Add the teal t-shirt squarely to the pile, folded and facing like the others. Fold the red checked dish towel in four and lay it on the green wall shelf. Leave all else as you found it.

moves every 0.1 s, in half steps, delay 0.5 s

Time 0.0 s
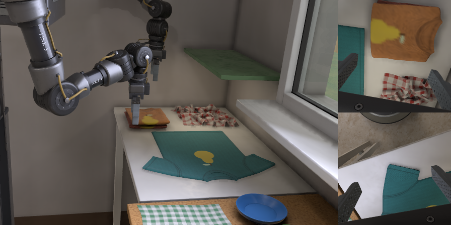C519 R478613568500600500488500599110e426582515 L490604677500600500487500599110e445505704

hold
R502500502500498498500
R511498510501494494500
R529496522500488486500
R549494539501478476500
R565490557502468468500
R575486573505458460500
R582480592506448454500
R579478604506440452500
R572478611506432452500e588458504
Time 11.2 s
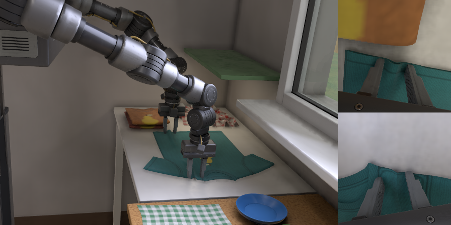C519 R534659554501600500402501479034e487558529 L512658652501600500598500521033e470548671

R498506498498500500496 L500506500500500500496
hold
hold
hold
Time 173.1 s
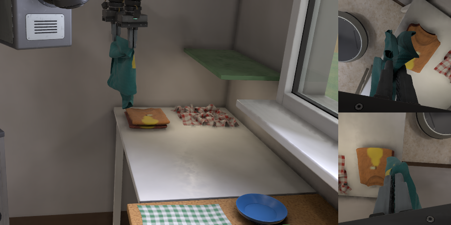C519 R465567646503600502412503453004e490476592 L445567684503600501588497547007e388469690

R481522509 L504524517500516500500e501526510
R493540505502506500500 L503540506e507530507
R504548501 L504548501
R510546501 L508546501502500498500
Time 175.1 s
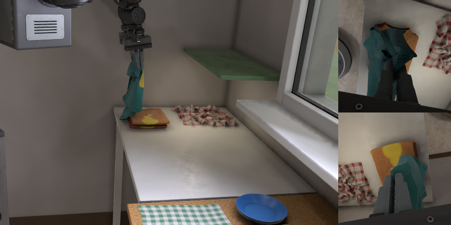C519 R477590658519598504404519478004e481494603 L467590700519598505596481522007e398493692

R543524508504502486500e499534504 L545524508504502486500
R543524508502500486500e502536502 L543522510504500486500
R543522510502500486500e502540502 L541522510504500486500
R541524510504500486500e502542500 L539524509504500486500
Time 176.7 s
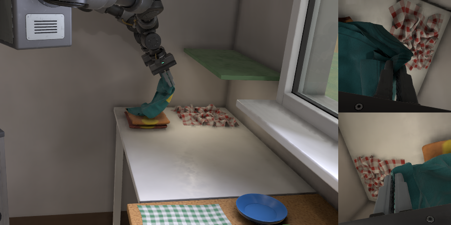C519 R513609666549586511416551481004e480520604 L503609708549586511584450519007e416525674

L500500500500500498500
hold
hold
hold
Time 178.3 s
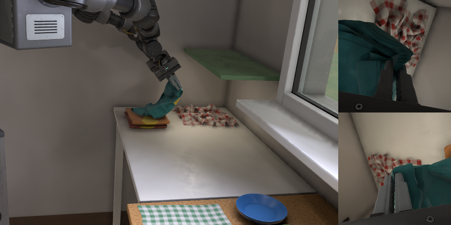C519 R520611667561578514424563482004e478526604 L510612709561578514576438517007e416533670

R465520491497500504500 L465518491
R471522492497500504500 L471520492499500504500
R471522494499500504500 L471522492499500504500
R471520494499500504500 L471522494499500504500
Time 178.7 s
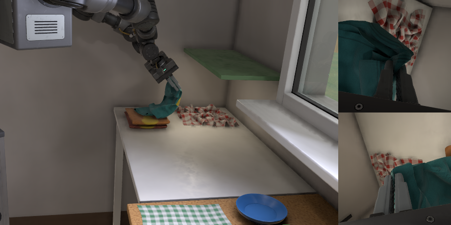C519 R517612666563576515426565483004e478527604 L508612708563576515574435517007e411531677

R471522494499500504500 L471522494497500504500
R471522494499500504500 L471524494499500504500
R471524492499500504500 L469524494499500504500
R471522492 L471524492499502504500
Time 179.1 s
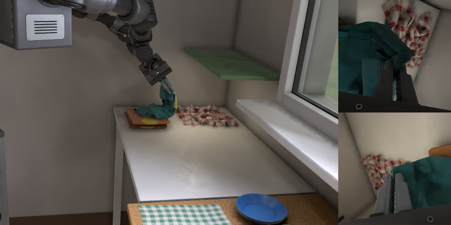C519 R510616665561578514424563482004e477529604 L500616707561578514576437517007e405530685

R473522494500500502500 L471522494499500504500
R471524494499500504500 L473522492499500504500
R473524494 L473522494497500504500
R471524494499500504500 L473524494
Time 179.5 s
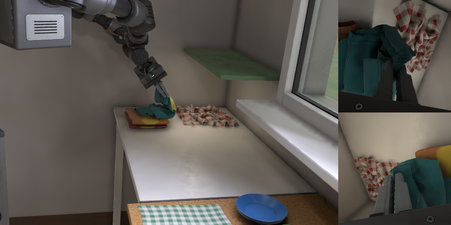C519 R503621664559580514422560482004e475532604 L494621706559580514578440518007e401531687

R473524494 L471524494500500502500
R473524494499500504500 L471524492499500504500
R473522492 L471524494
R471524492499500504500 L473524494499500504500
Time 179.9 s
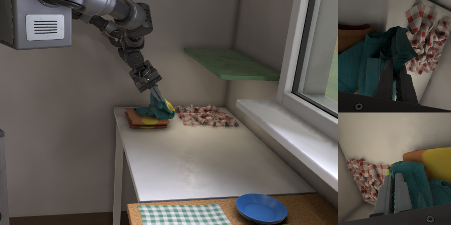C519 R498626662557581513421558482004e473535604 L488626704557581513579442518007e398533689

R473524494 L473524494
R473524494497500504500 L475522493499500504500
R473524494 L473524494e492504503
R471524492499500504500e486522498 L473524494499500504500
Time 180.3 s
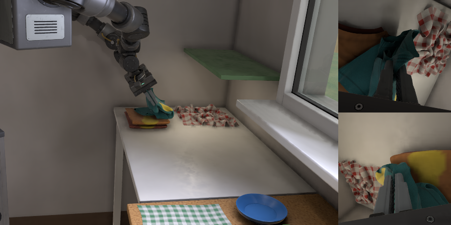C519 R492630661555583513419556482004e471539604 L483631703555583513581444519007e395535691

R475522493e491522495 L473524494
R483516494500500502500 L482516496
hold
hold
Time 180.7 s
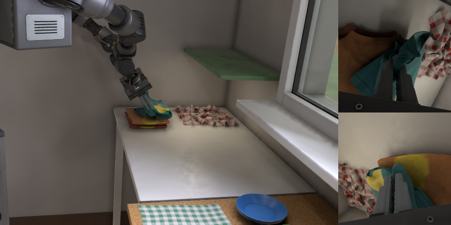C519 R487635660553584512418554481004e468541604 L478635702553584512582445519007e393536692

hold
hold
hold
hold
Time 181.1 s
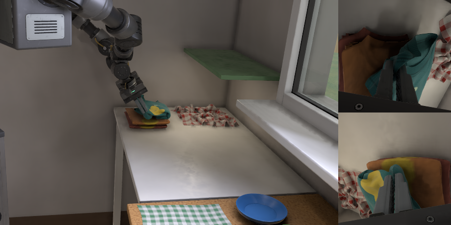C519 R483639659552585512418553481004e466545604 L474639701552585512582447519007e391537692

R494504497 L494504497497500504500
R489508494 L487508494497500508500
R483510494 L483510492499500510500
R483510494 L483510492499500510500
R483510492 L485510492498500512500
R485510492 L485510494496500512500
R485512492 L483510492496500512500e503508496
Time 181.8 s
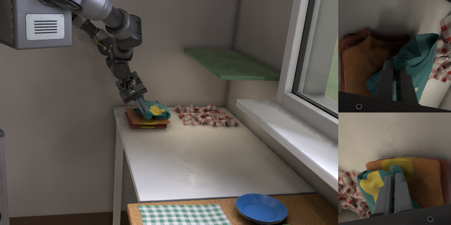C519 R483639659552585512417553481004e466545604 L473639701551585511583448519007e391537692

R485512494 L483512494499500510500e496512497
R483510494e495516493 L483512494499500510500
R485508494e499516492 L485508494499500510500
R491506493 L491506495
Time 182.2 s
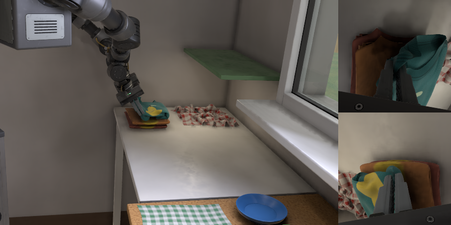C519 R479641657552585512418553481004e464547603 L470642699544589510587455520007e393537691

hold
R500500500
hold
hold
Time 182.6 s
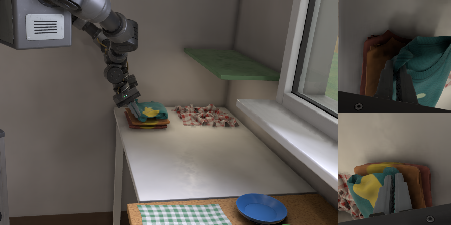C519 R476643656552585512418553481004e463549603 L466644698538592509590461520007e392539691

hold
hold
hold
hold
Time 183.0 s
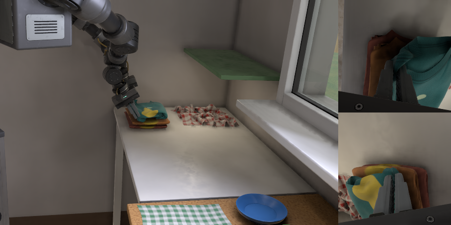C519 R475644656552585512417553481004e463550602 L466644698537593509590462520007e393539691

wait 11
R498504498 L496504497
R494508497500500500520 L494508497500500500517
L494508497
R496500497500500502518 L496502497500500502517
R492488497499500504500 L494486497497500506500
R486476496497502508500 L488474496496500512500
R482466496497502510500 L484462496496500514500
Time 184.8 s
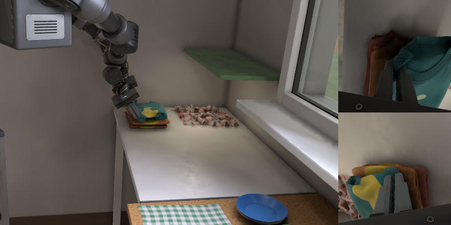C519 R475644656552585512417553481004e463550602 L466644698537593509590462520007e393539691

R483464494497500508500 L484460496496500514500
R486476496497500506500 L490472499497500510500
R494490499498500502503 L496490499
hold
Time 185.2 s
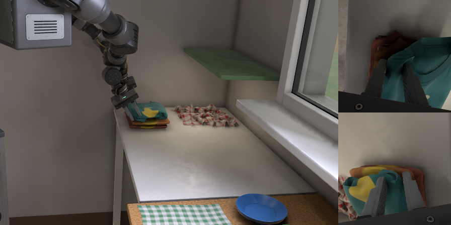C519 R474644655551585512417552481026e463550602 L464645697535593508591464521026e393539691

R500500500500500500500
hold
hold
hold
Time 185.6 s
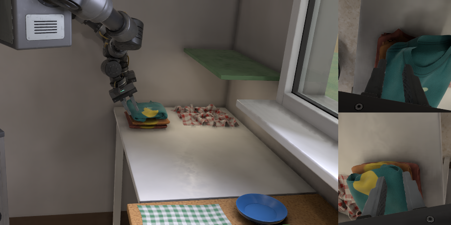C519 R471638654546588510414547480026e466547602 L462638697527596506594472522026e394532692

R500496500 L500494500
R500484500e500482500 L500482500e500482500
R500466500e500464500 L500464500e500464500
R500450500e502450500 L500450500e500450500
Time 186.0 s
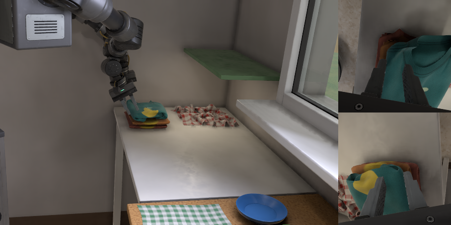C519 R471638655546588510414547480029e466547602 L462638697527596505594473522026e394532692

R498442498e504448501 L498442498e499446504
R500446498e504450501 L500446500e500448502
R500452500e502452500 L500452500e500454500
R500458500e500456500 L500460498e500458498
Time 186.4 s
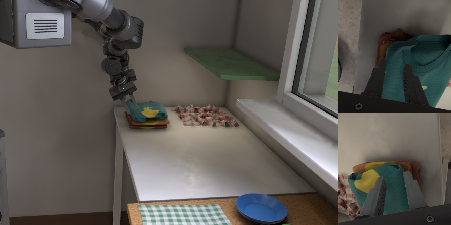C519 R471636655546588510414547480029e467546603 L462635697527596505594473522026e394531692

R500464500e496460499 L500466498e501462496
R500480500e494474499 L500480498e503478494
hold
hold
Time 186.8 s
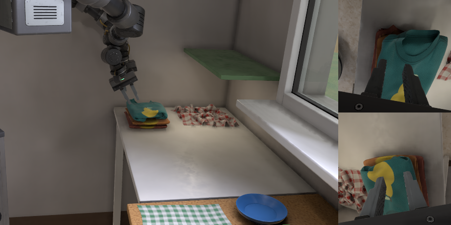C519 R471625654546588510414547480029e467536603 L462625697527596506594472522026e394520693

L500500502
hold
hold
R508494489498492502515 L498494486502510502518
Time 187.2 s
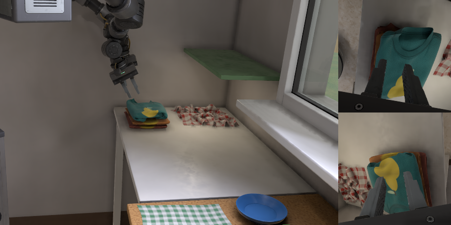C519 R471619654546588510414547480029e466528603 L462619697527596505594473522026e394513692

R515490480494482503500 L498492471501522506500
R524486473491476505500 L499490462501528508500
R526486473489474505500 L501490460501530508500
R526486471489474507500 L498490457501532510500
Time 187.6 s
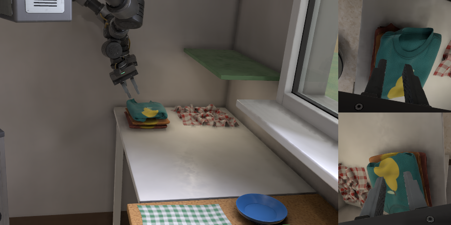C519 R471619655546588509414547480029e466528603 L462619697527596505594473522026e394514692

R524486469487472506500 L496488457501534510500
R527484467487470506500 L496488455501536510500
R529484468487470506500 L496488453501536510500
R531484466487470506500 L497486451500538512500
